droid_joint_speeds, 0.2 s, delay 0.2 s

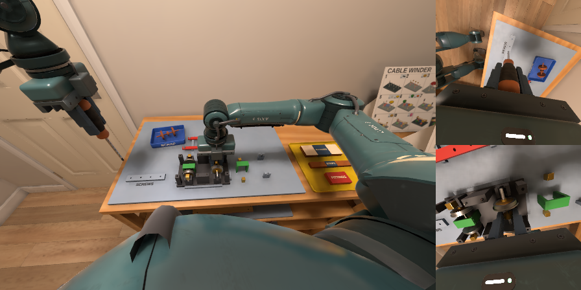R joints 76 37 -86 112 -102 90 -90, 399 -115 73, 0 0 -100, -25 -97 0, 19. L joints 113 40 -95 97 109 -97 139, 455 169 277, -1 0 -100, 99 -16 0, 29. Torso joints 391. Base. Head -18 47. Camera 105 -25 499, 65 -21 -73, -31 -95 0

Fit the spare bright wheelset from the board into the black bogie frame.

[-0.03, 0.00, -0.02, -0.02, -0.04, -0.03, -0.01, 1.00, 0.00, 0.00, 0.00, 0.00, 0.00, 0.00, 0.00, 1.00, 0.000, 0.000, 0.000, 0.00, 0.00, 0.00]
